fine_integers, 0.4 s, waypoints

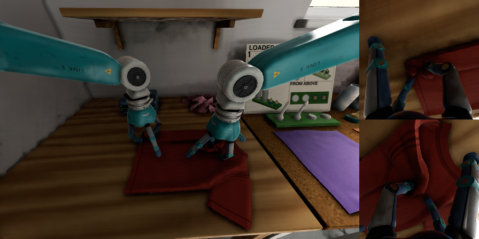R 373 -177 780, -1 1 -100, -99 -13 1, 33, tips 0 -24 123, 96 0 109, 0 23 123, -96 0 109. L 473 35 779, 0 0 -100, 36 -93 0, 34, tips 0 24 123, 90 0 114, 0 -24 123, -96 0 108. Base. Head -11 37. Camera 162 -17 1077, 78 -16 -61, -20 -98 0
37284,-17650,78045,-23558,20739,181,3335,0,-2359,12337,9571,0,10892,0,2316,12323,-9570,0,10892,47324,3489,77852,30853,5809,-1,3440,0,2408,12277,8956,0,11421,0,-2372,12294,-9623,0,10849,0,0,0,-1997,6489

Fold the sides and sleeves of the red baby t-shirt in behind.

37169,-17675,78056,-23557,20742,179,3972,0,-2644,12342,9611,0,10855,0,2640,12317,-9610,0,10856,47255,3693,77848,30856,5819,-9,3891,0,2609,12282,9303,0,11084,0,-2611,12306,-9617,0,10860,-1,0,0,-2003,6487
